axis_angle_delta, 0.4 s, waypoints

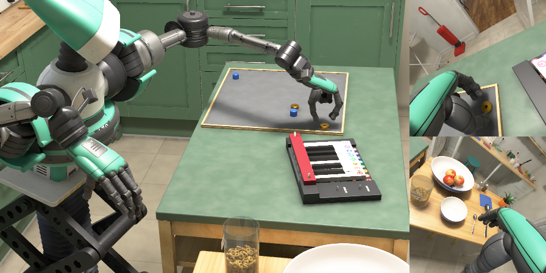R 402 -332 218, 1 0 -100, 100 1 1, 96, tips 15 -12 123, 21 106 124, 4 106 125, -13 107 122, -28 104 102. L 553 506 50, 1 0 -100, -79 -61 -1, 33, tips 15 -23 124, 23 -71 125, 6 -71 125, -10 -40 66, -22 -39 59. Base. Camera 1086 -1215 915, -42 78 -46, 89 45 -4

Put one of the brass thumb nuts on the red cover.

right position: 0.0 0.0 0.0; thumb: 0.0 0.0 0.0
left position: 0.1 0.2 -2.9; rotation: 0.10 1.00 0.02 0.2; gripper: 3.3; thumb: -0.1 0.0 0.0; index: 0.0 0.0 0.0; middle: 0.0 0.0 0.0; ring: 0.0 0.0 0.0; little: 0.0 0.0 0.0
base: 0.0 0.0 0.0
